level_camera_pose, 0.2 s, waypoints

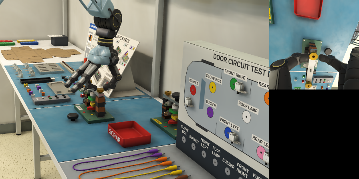R -119 435 1455, -9 99 -5, -86 -10 -50, 26, tips 0 -26 158, 30 122 160, 0 24 160, -30 124 157. Base. Camera 564, 1 28 96, 100 -4 0
R470609614491599495414490450026t500500500i500500500m500500500r500500500 B500500500

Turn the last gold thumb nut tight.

R470609614491599495414490451026i500503497
